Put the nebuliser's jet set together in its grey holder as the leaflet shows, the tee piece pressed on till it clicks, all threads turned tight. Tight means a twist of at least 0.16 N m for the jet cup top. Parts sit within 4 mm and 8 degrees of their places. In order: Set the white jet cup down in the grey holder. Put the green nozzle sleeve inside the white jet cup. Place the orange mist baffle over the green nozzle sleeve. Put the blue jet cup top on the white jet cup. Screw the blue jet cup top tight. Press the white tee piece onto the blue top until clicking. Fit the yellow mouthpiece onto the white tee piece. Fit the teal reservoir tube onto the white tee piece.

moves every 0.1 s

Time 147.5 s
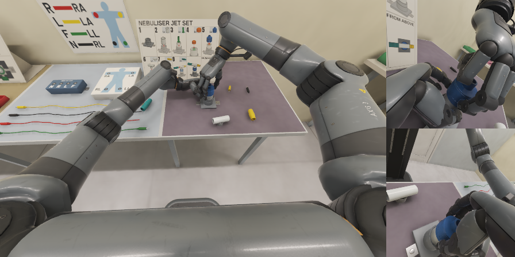C555 R519596374499600501420500440045t517516623i526577625m506580625r487540567e579547314 L518607376573538443439500421021t517480623i526430625m506455563r486457556e431579305

Rt500499500i500501500
R500500500500501500500t501512498i499492498m500492498r500500499
R499500499500511500500t502526494i499484497m500485496r500500497
R500501499500522500500t504537488i498479495m500480494e525497490
R500500499500534500500i499482496m500482495r500500497
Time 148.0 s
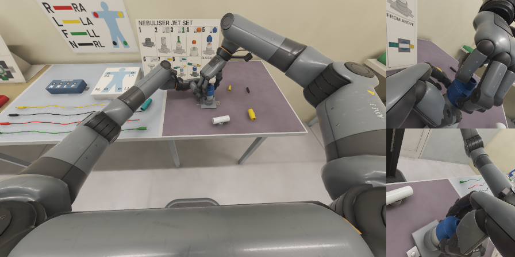C555 R519596373500600501412500453040t516519623i526574624m506577624r487540564e584547312 L518607376573537443439500421022t517480623i526430625m506455563r486457556e431579304

R500500498500542500500t505538487i498481496m500481495r500500497
R500500498501546501500r500500497e540487475
R500500498501547501500t505537487i498480495r500500497
R499500498500545501500
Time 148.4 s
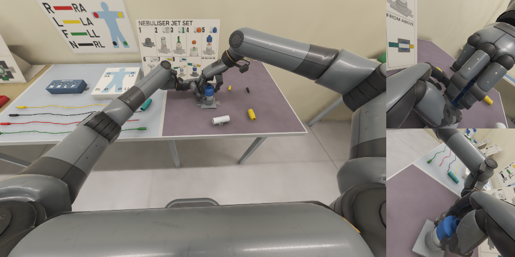C555 R519596373500600501401500517039t516521623i526575625m506578624r487540561e600542303 L518608376573538443439500421022t517480623i526430625m506455563r486457556e431579305

R499500499500543500500m500480494r500501497
R499500499500542500500
R499500499501541500500
R499500499501542500500r500501499e502507499
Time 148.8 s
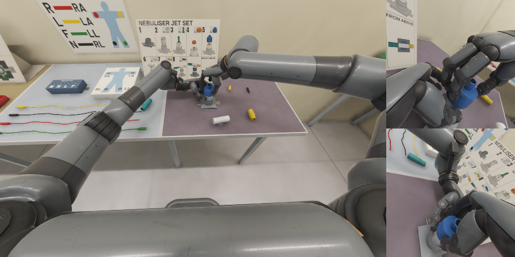C555 R518596372500600501430500571039t515521623i526575625m506578624r487541558e605537298 L518607376573537443438500421022t517480623i526430625m506455563r486457556e432579304

R499500499500545499500
R499499500500547499500
R498499500500548499500
R499499500500548500500e473503521 L498502501
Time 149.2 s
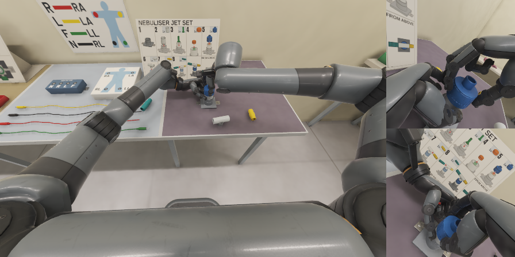C555 R517596373500600501490499599039t515521623i526575625m506579624r487542557e600542302 L518607376573537443438500421022t517481623i526430625m506455563r486457556e431579304

R499499500499547500500
R499498499499542499500e465496521
R499498499499534499500t507536487m500479494r500501499
R499498499499527499500
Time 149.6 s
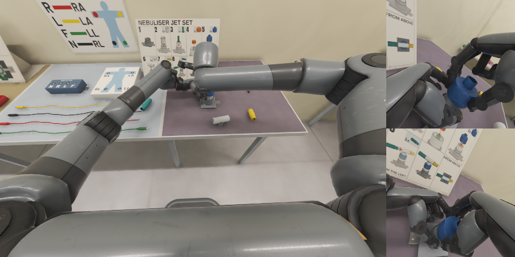C555 R517596374500600501548499588039t514521623i526574624m506579624r487542557e588541310 L518607376573537442438500422022t517481623i526429625m506455563r486457556e432579304

R500499499498524499500e479501510
R499499499498523500500 L497502502
R498499499498522500500t509536487e479499508
R499499499499522500500e479492507
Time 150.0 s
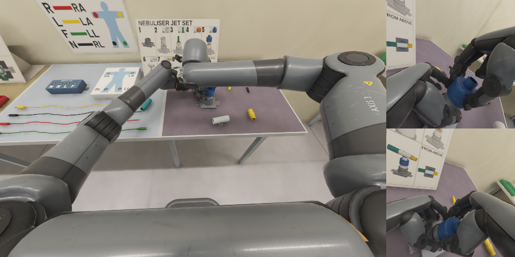C555 R517596374500600501573499568038t513521623i526573624m506579624r486543556e579542314 L518607376572538442437500422021t516480623i526429625m506455563r486457556e432579305

R500500499499523500500e478484506
R499500500498522500500e477482505
R499500500498520500500t511536487e478485504
R499500499499516500500
